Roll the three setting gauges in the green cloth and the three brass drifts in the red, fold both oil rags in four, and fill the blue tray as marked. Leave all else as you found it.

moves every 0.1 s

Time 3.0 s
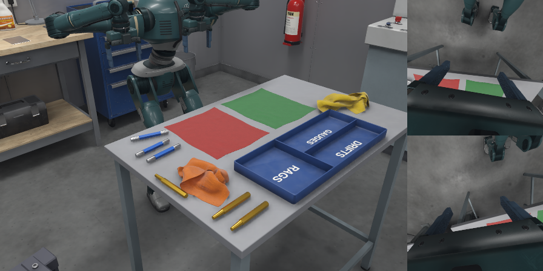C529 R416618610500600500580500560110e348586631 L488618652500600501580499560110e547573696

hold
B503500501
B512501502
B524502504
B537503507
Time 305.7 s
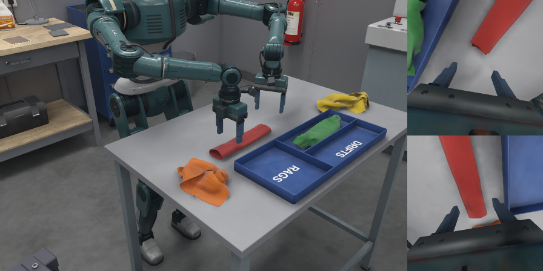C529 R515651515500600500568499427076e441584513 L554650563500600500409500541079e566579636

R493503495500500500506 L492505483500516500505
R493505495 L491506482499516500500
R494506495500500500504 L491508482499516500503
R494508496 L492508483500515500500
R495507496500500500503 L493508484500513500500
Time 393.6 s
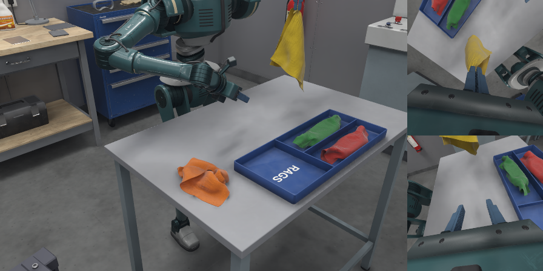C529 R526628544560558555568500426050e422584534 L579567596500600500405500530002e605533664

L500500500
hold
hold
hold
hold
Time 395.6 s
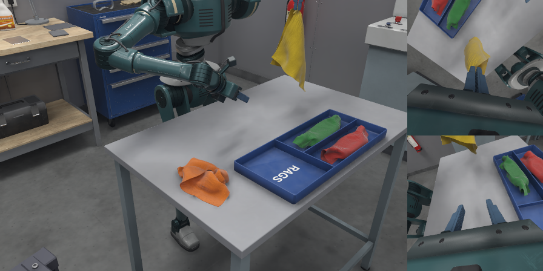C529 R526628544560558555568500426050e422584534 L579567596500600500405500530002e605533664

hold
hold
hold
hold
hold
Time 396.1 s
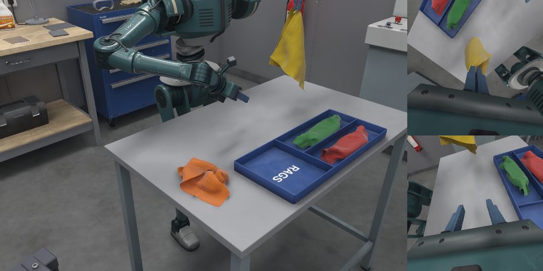C529 R526628544560558555568500426050e422584534 L579567596500600500405500530002e605533664

hold
hold
hold
hold
hold
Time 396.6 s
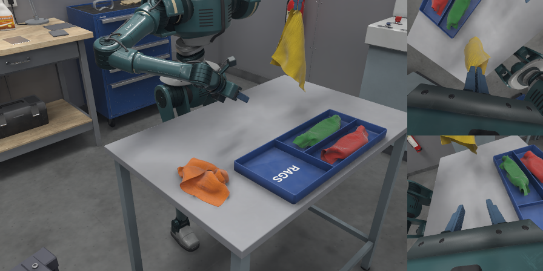C529 R526628544560558555568500426050e422584534 L579567596500600500405500530002e605533664

hold
hold
hold
hold
hold
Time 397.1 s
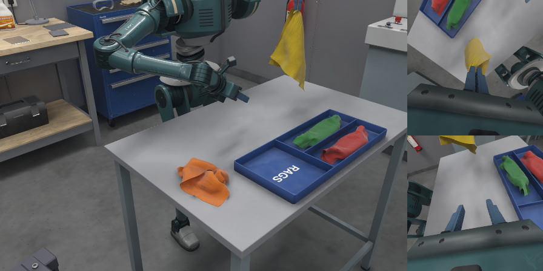C529 R526628544560558555568500426050e422584534 L579567596500600500405500530002e605533664

hold
hold
hold
hold
hold
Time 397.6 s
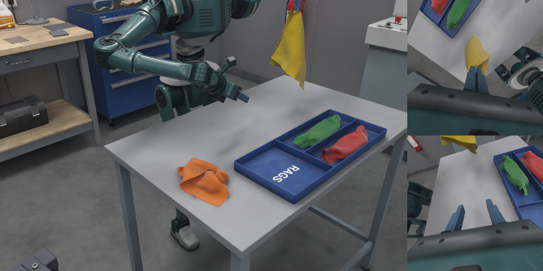C529 R526628544560558555568500426050e422584534 L579567596500600500405500530002e605533664

hold
hold
hold
hold
hold
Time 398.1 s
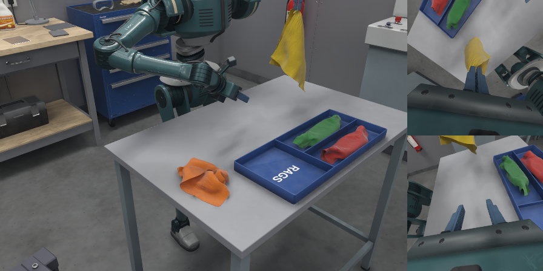C529 R526628544560558555568500426050e422584534 L579567596500600500405500530002e605533664

hold
hold
hold
hold
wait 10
R501500500
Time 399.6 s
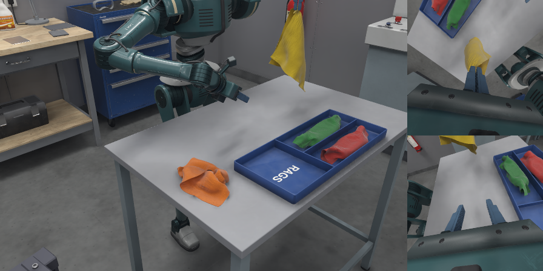C529 R526628544560558555568500426050e422584534 L579567596500600500405500530002e605533664

R501499501 L500500499500499500500
R502498502 L500501498500497500500
R504497503500501500497 L500501497500495500500
R505497505501501499500 L500502497500493500500
R506496506 L500502496500491500500
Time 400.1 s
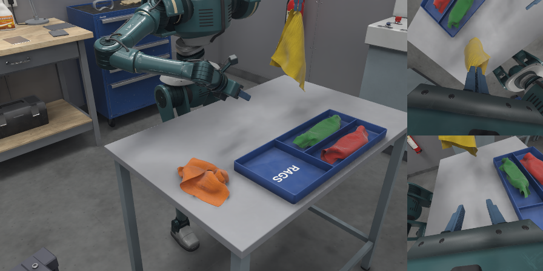C529 R528627546561557555567500426050e423584534 L579568595500600500402500522002e605533663

R507495507501501499500 L499503496500490500500
R508495507 L499503495500490500500
R507495508500501499496 L500503495500489500500
R507495508500502499495 L500502495500489500500
R508494508 L500503495500489500500e497496498
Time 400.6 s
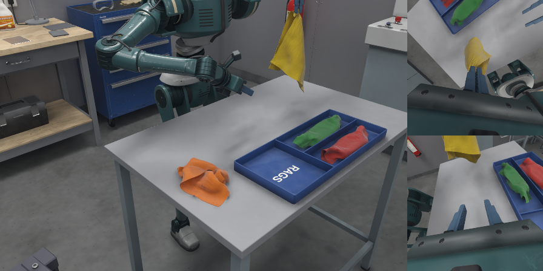C529 R531624550563556553565500424042e424585533 L579569593500600500400500503002e604532661

R508494508501501500500 L499503495500489500500
R508495508501501499500e503498498 L500503495500489500500
R507495508501502499496e503496498 L500503495500489501500
R507495507 L500503495500489501500
R507495507501501500500 L499503495500489500500
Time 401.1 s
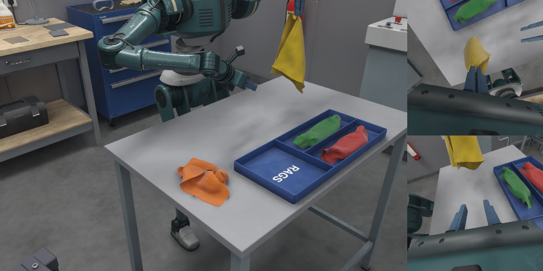C529 R535621554565555553563500423038e426584532 L579571590499600500401500483002e603531660

R508495507501501499500 L499503495500489500500
R508494508501501499496 L500502495500489500500
R508494508501501499500 L500503495500489500500
R507495508500502499500 L500503495500489500500
R507496507500502499500 L500503495500489500500
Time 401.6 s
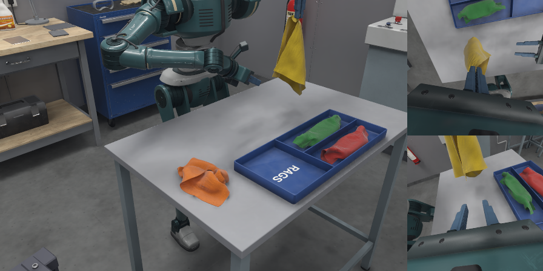C529 R539619558567554552561500421034e428584532 L579573587500600500407500464002e602531658

R506495507501501499497 L500502495500490500500
R506496505 L499502496500492500500
R505496505500501500500 L499502497500493500500
R504497504500501500500 L500501498500494500500
R503498503 L500501498500495500500
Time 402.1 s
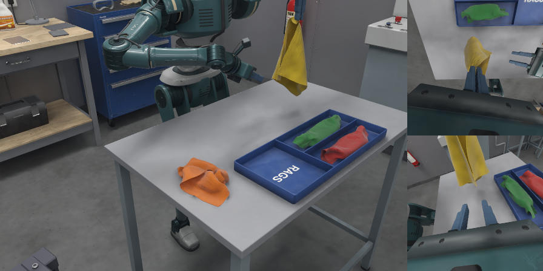C529 R542617560568553551560500420031e430584531 L579574586500600500412500452003e601530656

R502499502 L500501498500497500500
L500501499500498500500
R501500501
hold
R500500500
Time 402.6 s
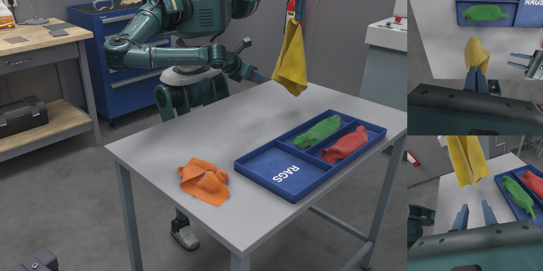C529 R543617561568553551560500420031e431584531 L579574585500600500414500450003e601530656

hold
hold
hold
hold
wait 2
R502501501501500499500
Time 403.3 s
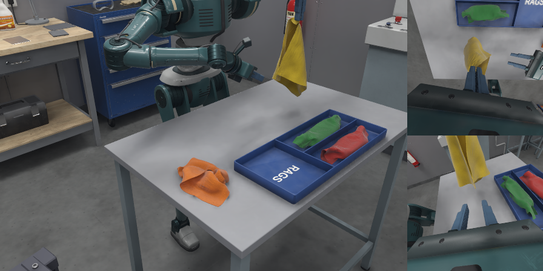C529 R543617561568553551560500420031e431584531 L579574585500600500414500450003e601530656

R504502503501500498497
R508503506502500497500
R512504508502501496497
R515505509503501496500
R515506510504500495500
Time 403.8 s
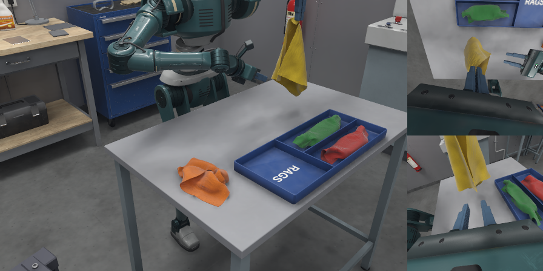C529 R547618564571547552560500420027e434588531 L579574585500600500414500450003e601530656

R515506511505500494500
R515506510504501494497
R514504509504501494500
R513504508504500495500
R511505507502500497500
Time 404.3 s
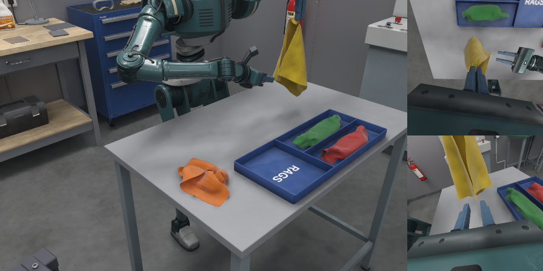C529 R555621569575535556560500420024e439596532 L579574585500600500414500450003e601530656

R510504508
R510504507
R509504507
R509504506
R508503506
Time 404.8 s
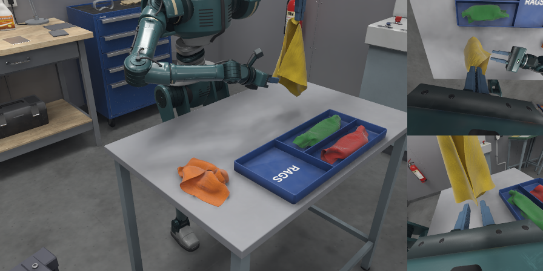C529 R560623573575534556559500420024e445598532 L579574585500600500414500450003e601530656

R507503505
R505503504
R504502503
R503501502
R502501502
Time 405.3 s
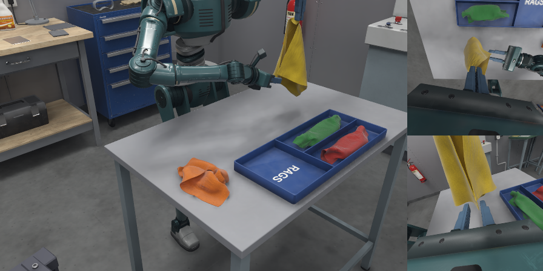C529 R562625575575535556560500420024e448599532 L579574585500600500414500450003e601530656

R501501501
hold
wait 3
R503499500501500500500
R505498501
hold
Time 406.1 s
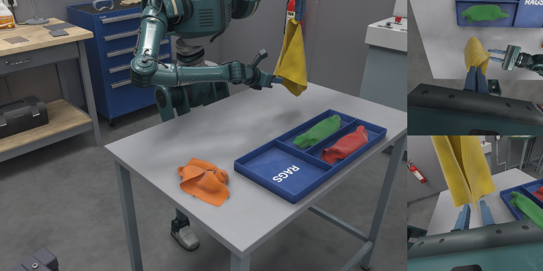C529 R564625575575534556559501420024e449599532 L579574585500600500414500450003e601530656

hold
R500500500
R500500500500500500476
hold
hold
hold
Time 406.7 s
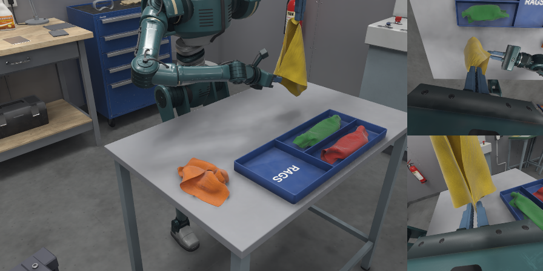C529 R564624575575534556559501420005e449599532 L579574585500600500414500450003e601530656

hold
hold
hold
hold
hold
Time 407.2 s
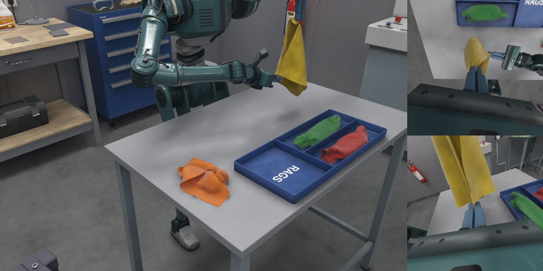C529 R564624575576534556559501420002e449599532 L579574585500600500414500450003e601530656

hold
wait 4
R499500499499499501500 L500500500500499500500
R498499498 L501500501500497500500
R497497495498499503500 L502500501500494500500
R496496494496499505500 L503501502500491500500
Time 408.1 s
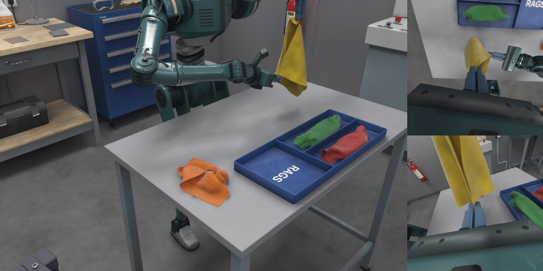C529 R563624575574536556560501420002e449598531 L579574586500600500416500446003e601530656

R494495492495498507500 L503502503500488500500
R493494491495498508500e502477492 L504503503500487500500
R493494491495498509500 L504503503500487500500
R493494491495498508500 L503503503500487501500
R493494491494498508500 L503503503500487501500
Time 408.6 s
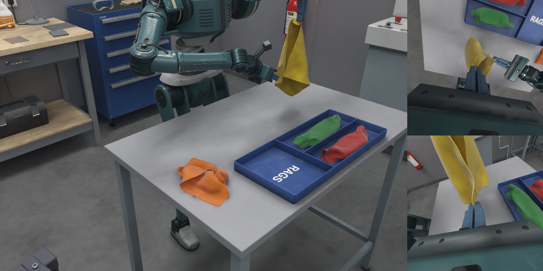C529 R560621570567551554562502422002e450587528 L581575587500600500430500429002e602530658

R493494491494498508500 L503503502500487500500
R494493492495498508500 L503503502500486500500e499495505
R494493492495498509500 L503503502500486500500
R494493493494498508500 L502503502500487500500
R493493493494498508500 L502504502500487500500
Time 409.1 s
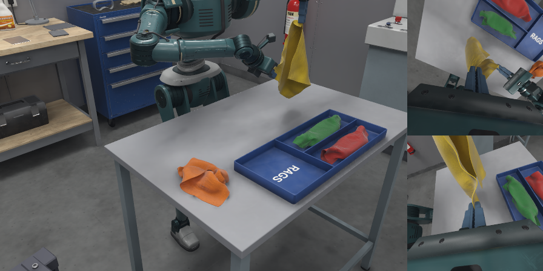C529 R557617565557565550564503423002e452579526 L582577588500600500449500414002e602529660

R493494493494498508500 L502504502500487500500
R494493492494498508500 L502505502500487500500
R494493492493499507500 L502505501500487500500
R493493492493499507500 L502505501500486500500
R493493493493499507500 L502506501500486500500
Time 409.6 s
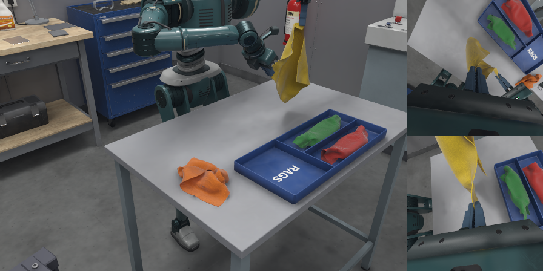C529 R553613561546578543566503425002e455572526 L583580589500600500471500404002e602529662

R493493492493499507500 L501506501500487500500
R494493492493499507500 L501507501500487500500
R494492493493499507500 L501506501500487500500
R494492494493499507500 L502507501500486500500
R494492494493499507500 L502507501499486500500
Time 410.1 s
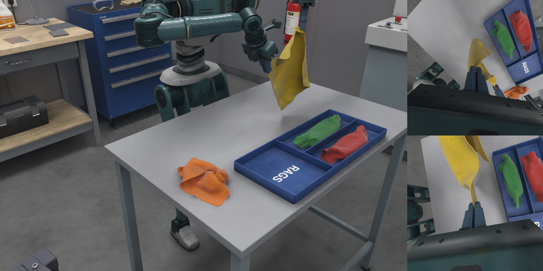C529 R550609558535587533566501425002e458565526 L584583590500600500495500400002e603529662

R495492494493499507500 L501507501499487500500
R496492495493499507500 L501506501500487501500
R497491496493499507500 L501506501500487501500
R498491497493499507500 L501506500500487500500
R499490498494499507500 L501505501500487500500
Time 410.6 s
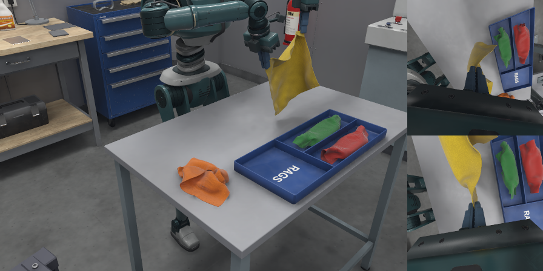C529 R548605555524595522568500426002e463559526 L585586590500600499519499402003e603529663

R499490498494500506500 L501505501500487500500
R499490498495500506500 L501505501500486500500
R499490498495500506500 L501505500500486500500
R499490498495500506500 L501505500500487500500
R499489498494499506500 L501506501500487500500
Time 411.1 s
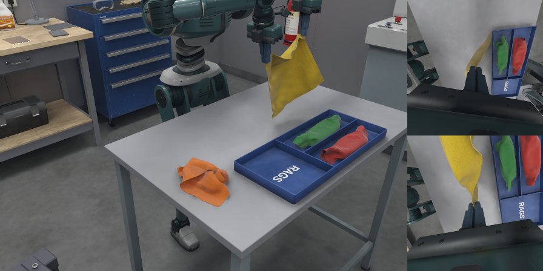C529 R548599554513598513567500426002e469553528 L585589590500600500542499409003e603528664

R499489498494499506500 L501506501500487500500e498496501
R499489498495500506500 L501505501500487501500
R499490498495500505500 L500504501500488501500
R499490498496500505500 L500504500500488500500
R499492499496500504500 L500503500500490500500
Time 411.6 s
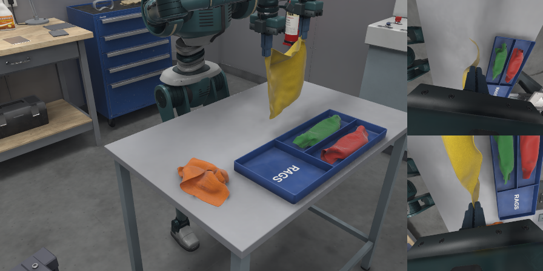C529 R547594553503600504568500426002e474547531 L585592591500600500561500421003e602527664

R499494499497500503500 L500502500500493500500
R499496499498500502500 L500501500500495500500
R500498500 L500501500500497500500
R500499500
hold
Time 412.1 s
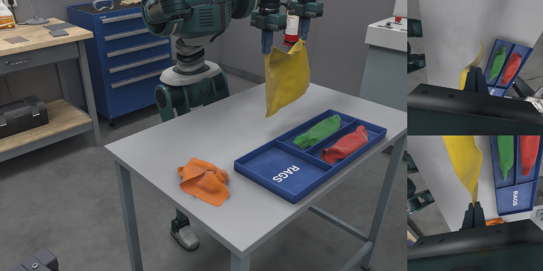C529 R547592553500600501568500426002e476545532 L585592591500600500567500426003e602527664

hold
hold
hold
hold
hold
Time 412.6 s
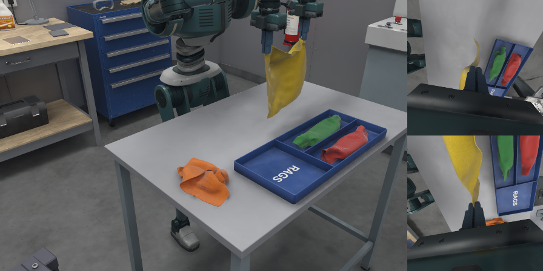C529 R547592553500600501568500426002e476545532 L585593591500600500567500426003e602527664

hold
hold
hold
hold
hold
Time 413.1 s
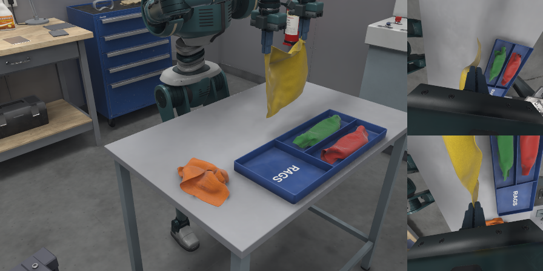C529 R547592553500600501568500426002e476545532 L585593591500600500567500426003e602527664

hold
hold
hold
hold
hold
